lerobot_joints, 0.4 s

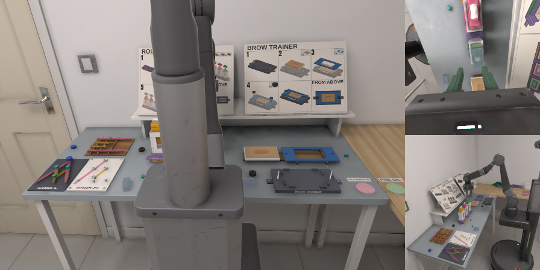R joints -12 27 82 0 70 -77, 540 32 1080, 0 0 -100, 100 -2 0, 38. Torso joints 485. Base. Camera -438 -49 1504, 87 9 -48, 8 -100 -5
{"j1.pos": -11.6, "j2.pos": 27.2, "j3.pos": 82.2, "j4.pos": -0.1, "j5.pos": 70.4, "j6.pos": -77.2, "grip.pos": 35, "t1.pos": 485.3, "forward.pos": 0.0, "left.pos": 0.0, "turn_left.pos": 0.0}

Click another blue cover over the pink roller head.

{"j1.pos": -5.3, "j2.pos": 21.1, "j3.pos": 95.2, "j4.pos": -0.3, "j5.pos": 63.8, "j6.pos": -80.0, "grip.pos": 35, "t1.pos": 485.3, "forward.pos": 0.0, "left.pos": -0.1, "turn_left.pos": 0.0}
